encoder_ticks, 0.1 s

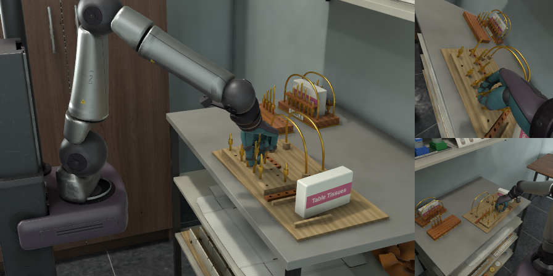R joints 25 12 -6 108 45 55 -93, 467 -108 63, 0 0 -100, 79 61 0, 4, tips 15 38 124, 24 55 125, 7 59 125, -10 40 64, -21 39 58. Torso joints 503. Base. Camera -50 -1226 668, 30 86 -41, 94 -33 0
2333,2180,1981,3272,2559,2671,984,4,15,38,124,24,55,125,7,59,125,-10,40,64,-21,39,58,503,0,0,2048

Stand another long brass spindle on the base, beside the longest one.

2327,2149,1977,3231,2524,2723,1046,0,16,45,122,23,51,124,7,55,123,-10,40,61,-21,40,56,503,0,0,2048
